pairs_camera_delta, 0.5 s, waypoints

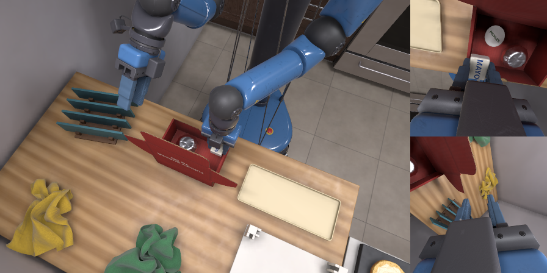R -166 -80 561, -37 80 48, -39 34 -86, 36. L 40 28 744, -2 46 89, -91 -37 17, 36. Base. Camera 1675, -1 -37 -93

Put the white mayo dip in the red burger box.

R: position x=+4 y=+0 z=-12 rotation rx=-0.1 ry=-4.9 rz=+0.2 | L: position x=-24 y=-12 z=+6 rotation rx=+0.1 ry=-0.2 rz=+0.1 grip=-3 | base forward=+0 left=+1 turn_left=+0.0
